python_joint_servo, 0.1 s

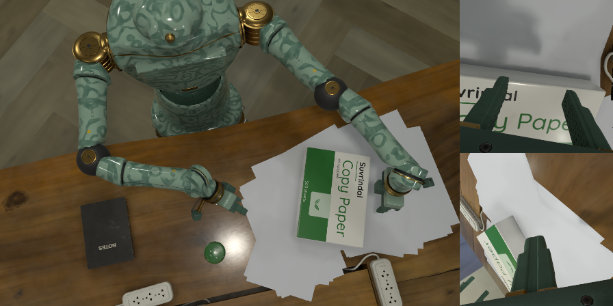R joints 104 14 -92 86 -129 52 -69, 647 91 96, 47 56 -68, -47 -49 -73, 0. L joints 115 33 -101 14 -109 102 -163, 702 509 129, 20 -1 -98, 91 -38 19, 60. Torso joints 173. Camera 728 39 1286, -22 4 -97, 21 98 0
right.servo_j([1.819, 0.251, -1.602, 1.508, -2.250, 0.914, -1.210])
right.gripper.move(0.000)
left.servo_j([2.011, 0.576, -1.765, 0.241, -1.905, 1.777, -2.849])
left.gripper.move(0.060)
torso.move(0.173)

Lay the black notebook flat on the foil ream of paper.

right.servo_j([1.825, 0.370, -1.615, 1.579, -2.282, 0.951, -1.159])
right.gripper.move(0.001)
left.servo_j([2.011, 0.575, -1.766, 0.239, -1.905, 1.777, -2.850])
